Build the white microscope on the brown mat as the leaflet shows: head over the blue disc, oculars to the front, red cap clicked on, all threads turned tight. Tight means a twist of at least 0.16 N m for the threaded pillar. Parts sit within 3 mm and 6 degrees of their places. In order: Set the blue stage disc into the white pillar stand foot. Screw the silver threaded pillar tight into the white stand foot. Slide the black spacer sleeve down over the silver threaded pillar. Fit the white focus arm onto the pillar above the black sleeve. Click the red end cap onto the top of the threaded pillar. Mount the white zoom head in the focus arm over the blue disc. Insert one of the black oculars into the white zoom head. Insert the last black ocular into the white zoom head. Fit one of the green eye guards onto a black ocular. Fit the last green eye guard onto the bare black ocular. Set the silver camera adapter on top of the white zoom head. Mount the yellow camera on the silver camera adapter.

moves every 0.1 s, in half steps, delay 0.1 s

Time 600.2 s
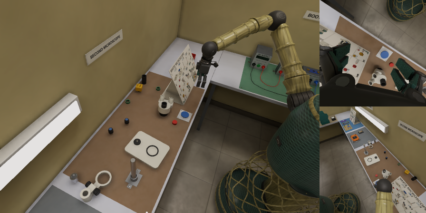C546 R582692497500600500485500401112e688608549

hold
B501500503
B504500512
R500500498 B508500523
R495502497 B511500534
B514501545
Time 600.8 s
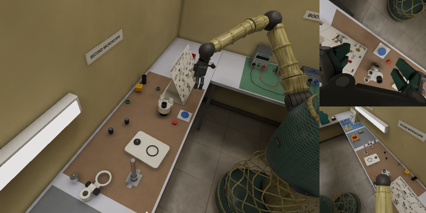C546 R573692487500600499491499400112e674608546

R497500496 B517501554
B520501561
R499500496 B522501568
R499498496 B524502573
B525502575
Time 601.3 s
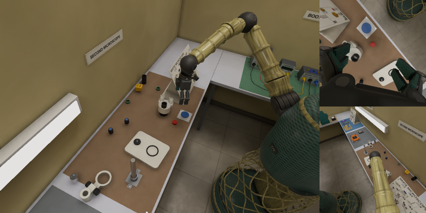C546 R542692446500600499516499401112e626608528

B525502575
B525502575
B524502572
B522502567
B520501561
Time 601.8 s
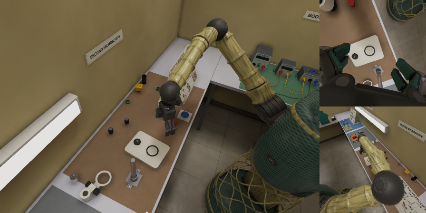C546 R520692391500600500543500410112e578608493

B518501553
R502498502 B515501546
B512501536
R503498504 B508501525
B504501513
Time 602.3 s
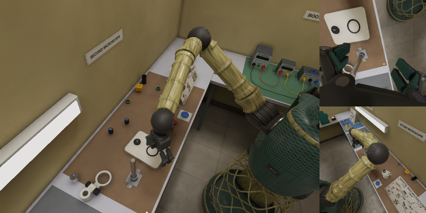C546 R514692358500600500556500417112e556608469

R503498506 B504500501
B513500486
B527500470
B540499455
R496504501 B550498442
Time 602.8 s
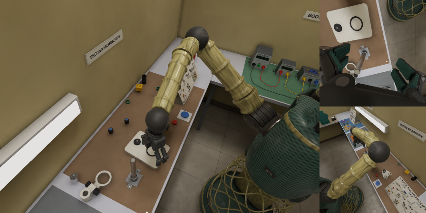C546 R504692366500600500550500414112e553608473

R499500504 B556497436
B558496434
R500500500 B557496437
B552497444
B543498454
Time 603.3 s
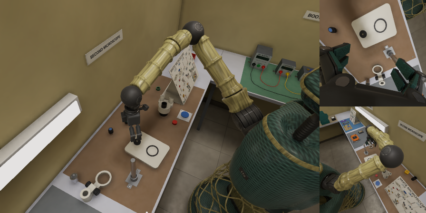C546 R479692398500600499529499404112e552608490

R504498497 B531499466
B517499482
R503496495 B505499491
R503496493 B500499487
B500499474
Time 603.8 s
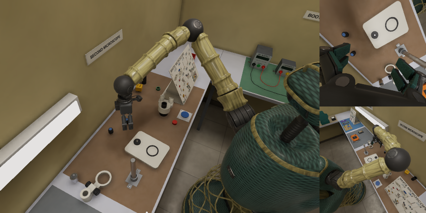C546 R474692410500600500521500402112e554608496

R501500504 B500499459
B500499447
R505498503 B501499438
B501499432
B500499429
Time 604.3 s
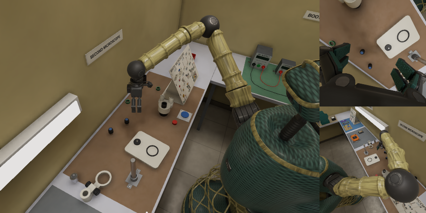C546 R488692446500600500500500400112e584608513

B500499430
R502498500 B500499434
B500499442
B501499452
R497500496 B500499464
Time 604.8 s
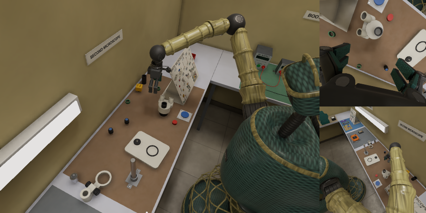C546 R512692482500600499476499403112e622608524

B500499479
R497498496
R495498495
hold
hold
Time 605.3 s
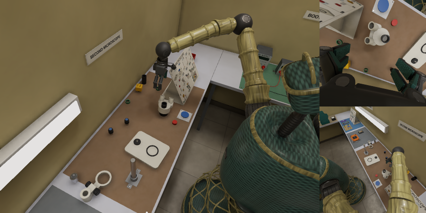C546 R516692486500600500473500404112e627608525

hold
hold
hold
R509500496 B500500500
R521504494
R539516489
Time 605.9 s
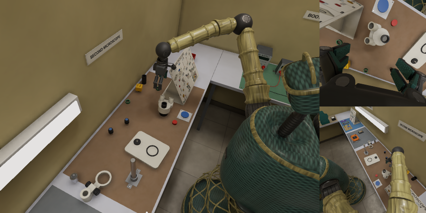C546 R517692486500600500473500404112e629608525

R558528484500498500500e542520519
R581544477e557532526
R597558473500498500500e564538529
R600564470500496500500e564544531
R598568468500494498472e560550530
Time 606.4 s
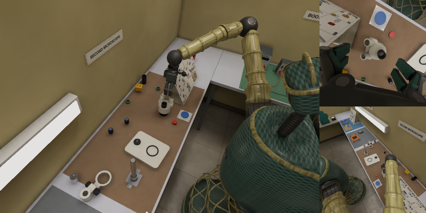C546 R538704481499600500474500403112e645617532

R594574469500492498500e552556529
R586580470500488498500e544566531
R569584476500490498500e530598541
R552584485500492498500e520620545
R533576492e509586529
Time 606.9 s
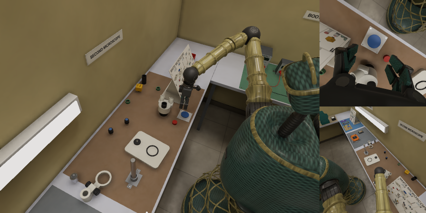C546 R561726474500600500482500402084e656641543

R519562495500498500500e498542513
R509544494e493516505
R503526493e490506502
R500512498
hold
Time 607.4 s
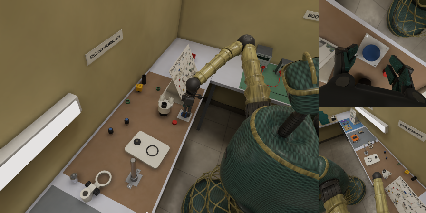C546 R565739473500600500484500401084e654647545

hold
R500498498
hold
hold
R500518502
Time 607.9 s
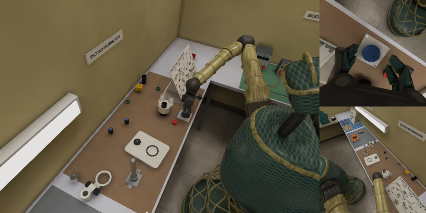C546 R565740473500600500484500401084e655647545

R499534504
R499534504
R500526502
R500512500500498500500
hold
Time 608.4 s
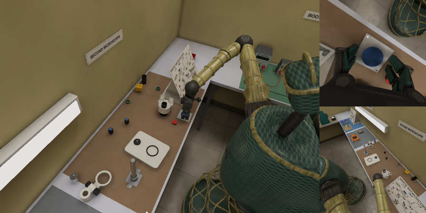C546 R564747474500600500484500401084e652647545

hold
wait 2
R500500498500500500460
R500500498500500500460
R500500498500500500460
R500498500500500500469
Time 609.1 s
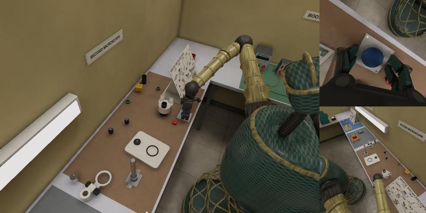C546 R564747474500600500485500401061e652647545

hold
hold
R500500498
hold
hold
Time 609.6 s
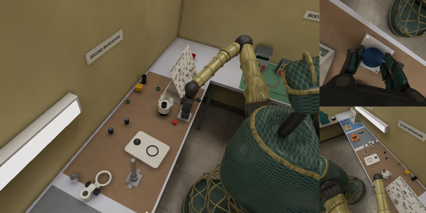C546 R564747474500600500485500401055e652647545

R497482496
R490460492e499480494
R474440478500502500500e475452486
R457428463e445426475
R441424443500502500500e418408464
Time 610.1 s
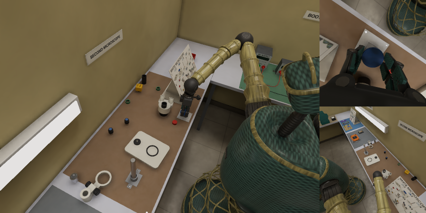C546 R559735469500600500484500401055e646637542

R432428429500502500500e400402451
R424440418500504500500e386406441
R421456408498504500500e381418434
R418476403498504500500e374434429
R419492401498506502500e373450425
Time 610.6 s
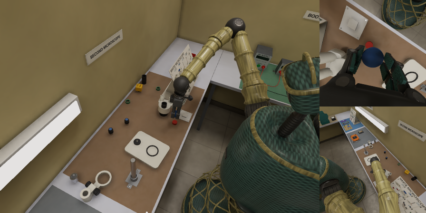C546 R539721446501600501481501402055e614612524

R421504398498506502500e374464421
R425514396498506502500e376476418
R428524395e379486414
R433530396498504502500e387496412
R442534401e400504418
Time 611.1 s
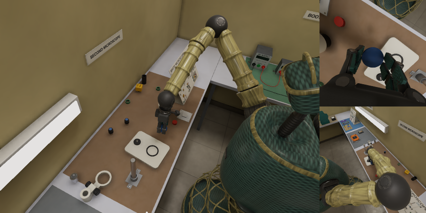C546 R519725417501600501476501403055e579605500

R452536411498502502500e413510424
R463532429e430512437
R472530444498502500500e447512451
R479524463e464512468
R488518478e478510481
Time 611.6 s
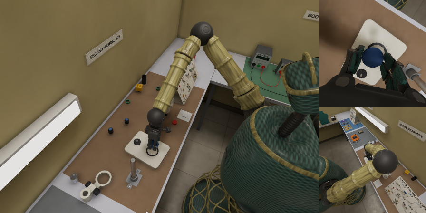C546 R509734398501600500474500403055e561608483

R494508491
R500502498
hold
hold
R500516500
R502530500500500502500
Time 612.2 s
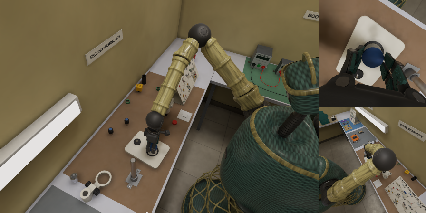C546 R509735397500600500474500403055e559609482

R502536500e485514495
R502530500
R502522500
R500514498
R500506498
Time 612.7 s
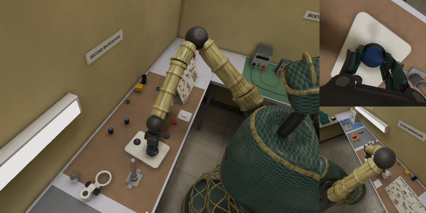C546 R509743397500600500474500403055e556612480

R500504500
hold
hold
hold
R500500500500500500512
hold
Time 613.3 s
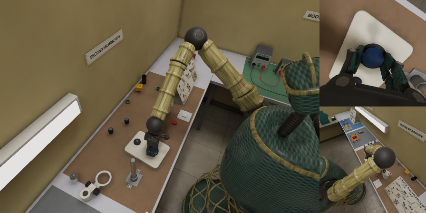C546 R509744397500600500474500403055e555612480

hold
hold
R502486498
R502464500e518486511
R498434498e529478517
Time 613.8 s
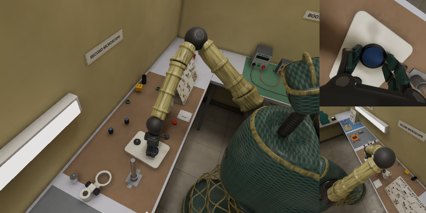C546 R509742397500600500474500403068e557611481

R491406497e540466517
R484386491500498500500e543460511
R482380477500496500500e534460498
R477382459500494498500e519464482
R468386445500494498500e506468466
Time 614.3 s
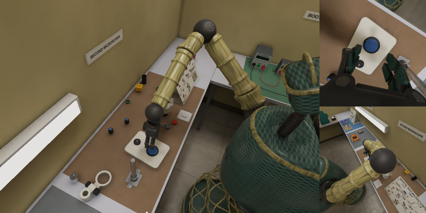C546 R506714394499600500476499403068e567600482

R459400430502494500488e489476449
R451416417502492500500e472484434
R445442410e460492422
R445468406500496500500e451502417
R452488411500496500500e451508421
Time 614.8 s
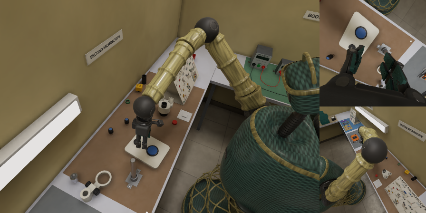C546 R493691373500600500482500402056e559597463

R464502423e459510432
R475508441498498502500e471510450
R485512462e482510469
R493510481
R497504492500500500500
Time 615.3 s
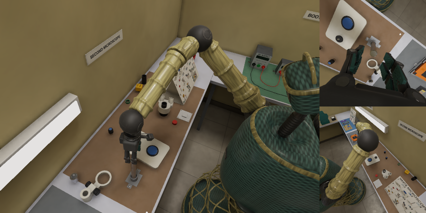C546 R486692356500600500484500401056e552599451

hold
hold
hold
R501518504
R501536504
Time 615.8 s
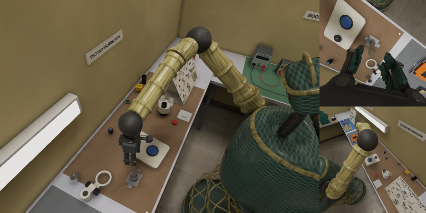C546 R486693356500600500484500401056e551599451

R501544504
R500544502e486518502
R502542500e484520503
R500538500
R500530500
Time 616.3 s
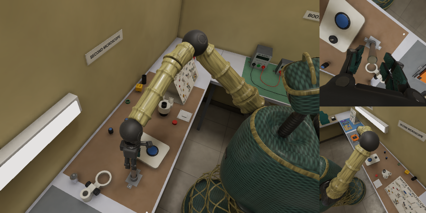C546 R486705357500600500484500401056e548604450

R502522500
hold
R500502500
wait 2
R500500498500500500460
R500500500500500500460
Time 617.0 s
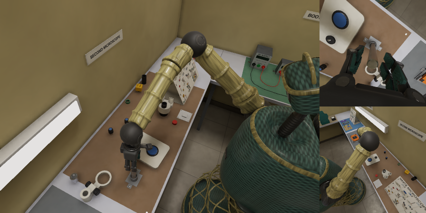C546 R486708357500600500484500401056e547604450

R500500500500500500460
R500500500500500500473
hold
hold
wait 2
R502478500
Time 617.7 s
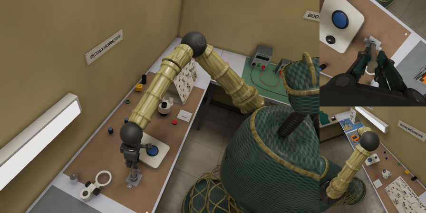C546 R486708357500600500484500401022e547604450

R502456500e512486508
R500440498500496500500e514486512
R500432502500488500500e516486511
R499430508500470500500e516492522
R500432514500452500500e512500532
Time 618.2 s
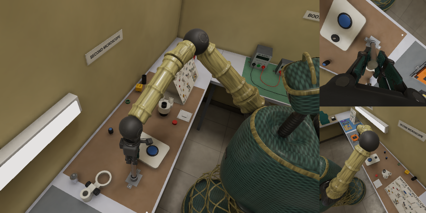C546 R486695357500600500492500400022e551601453

R502440520500442500500e507508539
R501448526500440500500e506512544
R503458530500440500500e506516544
R504464534500438500500e506518544
R502468536500438498500e504522544
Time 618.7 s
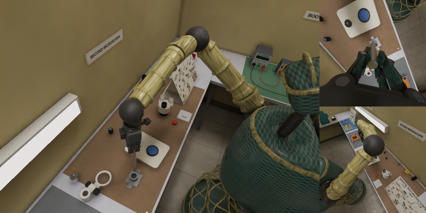C546 R486680364500600500546500411022e553605465

R503472538500438498500e503522542
R501478538500438500500e503524542
R503482538500438500500e503526542
R503486540500440500500e505526540
R503488540502440500500e505528540
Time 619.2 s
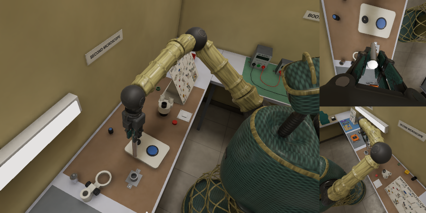C546 R487674375500600500588500453022e554612477

R503492538502438500500
R501494540500438500500
R501496540500438500500e505532540
R501498540500438500500e503534538
R501502538500438498500e504532534
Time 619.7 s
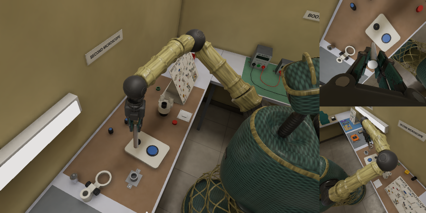C546 R487673387499600500599501510022e555620487

R500504536502438498500e504532532
R500506536500438500500e504534532
R500510536500440500500e506532532
R500512535500438500500e505532530
R500514533500438500500e505532528
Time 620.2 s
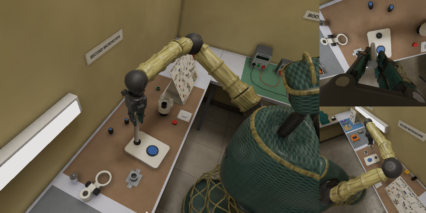C546 R487676398499600500577501564022e556629496

R499516531500438500500e505536528
R499520531500438500500e505536526
R499524529500438500500e507534525
R499526527500440500500e506534523
R500530524500440500500e504536522
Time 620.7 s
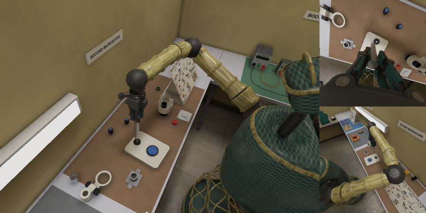C546 R486682406499600499527501596022e558639504

R500534520500442500500e502538520
R501534516500450500500
R502532510502460500500
R501524506502472500500
R500516502500484500500
